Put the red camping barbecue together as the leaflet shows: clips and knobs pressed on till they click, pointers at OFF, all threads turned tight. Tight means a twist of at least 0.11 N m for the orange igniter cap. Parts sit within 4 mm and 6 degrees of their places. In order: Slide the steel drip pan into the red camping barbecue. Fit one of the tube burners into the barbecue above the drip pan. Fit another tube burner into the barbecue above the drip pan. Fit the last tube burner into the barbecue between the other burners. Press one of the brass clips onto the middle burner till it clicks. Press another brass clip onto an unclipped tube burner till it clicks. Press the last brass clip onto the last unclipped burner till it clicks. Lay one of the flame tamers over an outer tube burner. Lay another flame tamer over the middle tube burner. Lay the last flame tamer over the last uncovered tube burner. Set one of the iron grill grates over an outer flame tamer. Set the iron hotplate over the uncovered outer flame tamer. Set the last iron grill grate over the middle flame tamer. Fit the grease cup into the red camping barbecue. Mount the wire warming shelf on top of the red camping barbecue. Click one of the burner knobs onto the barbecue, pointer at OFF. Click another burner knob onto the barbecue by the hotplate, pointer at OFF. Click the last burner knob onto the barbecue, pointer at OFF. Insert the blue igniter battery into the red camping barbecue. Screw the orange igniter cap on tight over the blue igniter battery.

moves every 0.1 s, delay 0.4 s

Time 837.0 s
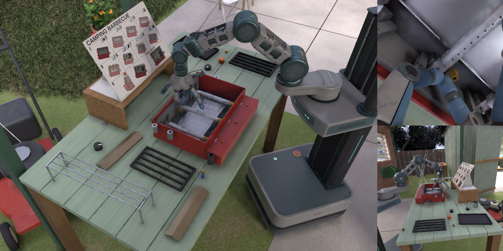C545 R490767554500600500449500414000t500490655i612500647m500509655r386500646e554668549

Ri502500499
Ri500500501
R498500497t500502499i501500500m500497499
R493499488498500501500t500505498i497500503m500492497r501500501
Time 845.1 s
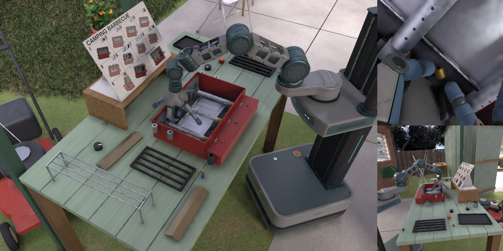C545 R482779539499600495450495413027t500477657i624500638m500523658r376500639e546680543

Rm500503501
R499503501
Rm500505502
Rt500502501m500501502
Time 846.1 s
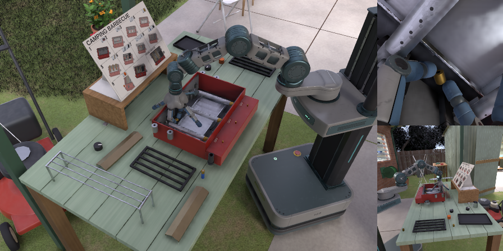C545 R482782539498600495451495413016t500481656i623500639m500517656r377500639e546681543

Rt500500501i493500505m500497499r507500505
Ri494500504r507500505
Rt500501500i496500503r505500503
Rt500501499i501500500m500499499r499500499
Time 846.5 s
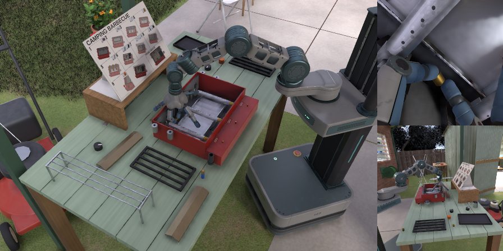C545 R482782539499600495450495413013t500484655i615500646m500516655r386500646e545681544

R500501501t500499499i504500498m500501500r496500497
Rr495500497
Rt500497501i512500490m500502501r486500490
R500502501t500500501i510500492m500497499r491500493
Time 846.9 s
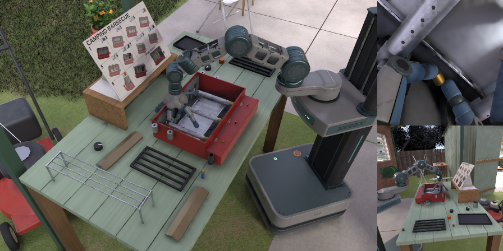C545 R482782539499600495450495413015t500483656i611500649m500516656r391500649e545681543

Rt500503500i504500497m500493497r501500501
Rt500504499i495500504m500492497r507500505
Rt500504498i492500506m500491496
Ri493500506r507500505
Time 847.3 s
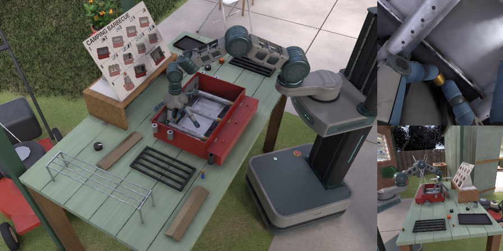C545 R482782539499600495450495413015t500483656i621500641m500517656r380500641e545681543

Rt500505498i493500505r507500505
Rt500504498i493500505r507500505
R500501500r507500504
R500499500
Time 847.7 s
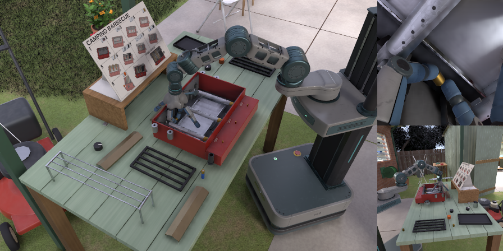C545 R482782539499600495450495413013t500484656i614500646m500516656r387500647e545681543

R500496501i498500501r504500502
R500492501t500502499m500494497r505500502
R500490500t500501500i500500499m500498499
R500490499t500500501i501500499m500499500r499500499
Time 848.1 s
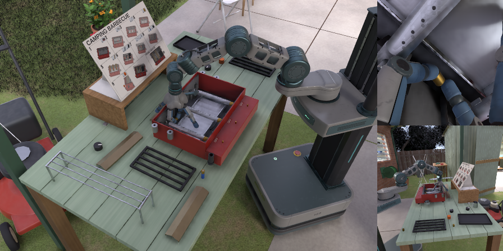C545 R482782540499600495450495413013t500484656i607500651m500516656r396500653e545681544

R500491499r494500497
R500491500t500501500r492500496
Rt500502499i502500499m500497499r493500496
R500498500
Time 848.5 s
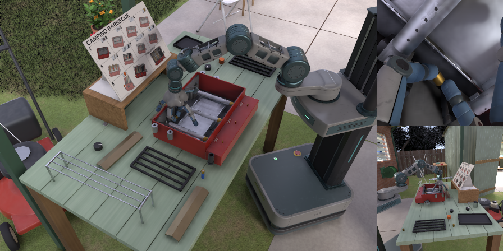C545 R482778540499600495450495413015t500482657i607500651m500516656r399500654e546679544

Ri502500498r497500498
hold
R500498500
R500490500i501500499
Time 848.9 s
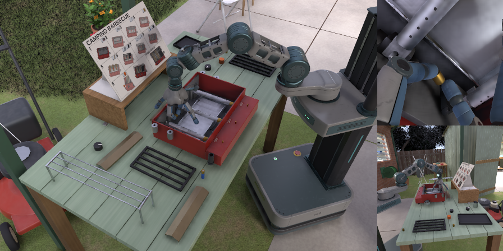C545 R482776540499600495450495413015t500483657i609500650m500516656r392500650e547678544

R500480500
R501472500
R500469500
R500469500
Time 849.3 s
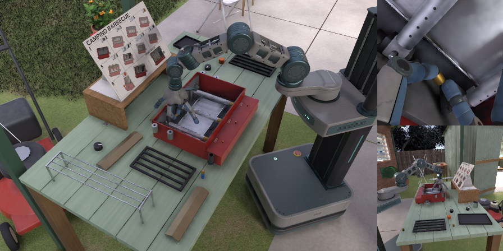C545 R482774540499600495450495413015t500483657i610500649m500517656r390500649e547677544

R500469500
R500470500
R499472502500501500500
R494480510500504500500
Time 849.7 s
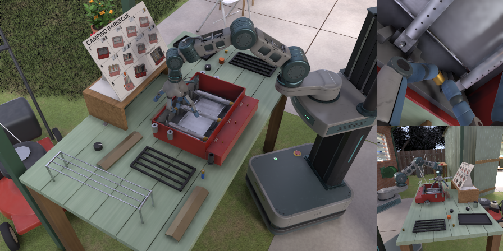C545 R482762540498600495450495413015t500483657i610500648m500517656r390500649e551672544

R488488521500508499500
R485490535500511499500
R486489545500514499500
R493487551500517499500
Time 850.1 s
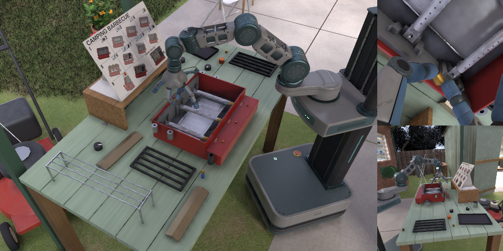C545 R481750541498600495448495415015t500483657i610500648m500517656r390500649e552669545

R499488553500518499500t500502499i500500501m500496498
R507489553501518499500i499500501m500497499r501500501
R515490552501518499500m500496498
R521490548500518499500t500503499i497500502m500495498r502500502
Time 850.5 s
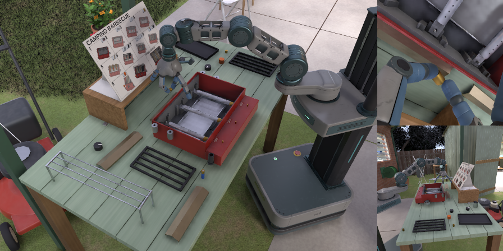C545 R476746558499600496432496427015t500483657i610500648m500517656r390500649e548677555

R525492546500519500500t500502499i497500502m500496498r503500502
R529494544501519500500t500501500i499500501m500497499r500500499
R533494540501518499500i501500500r497500497
R537495538501518498500t500502499i501500500m500496498r499500499
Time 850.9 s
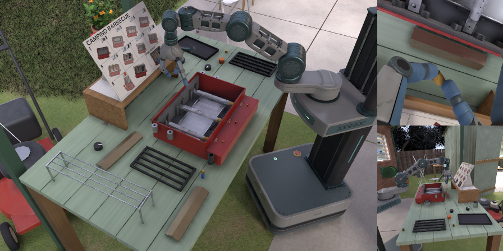C545 R482741583499600497413498451014t500483656i609500650m500516656r391500650e551675567

R540497538501519499500m500497499r501500501
R543499534501518499500i504500497r501500501
R545499531501517499500i506500496m500496498r501500501
R546501529501517499500t500503499i505500496m500494497r502500501
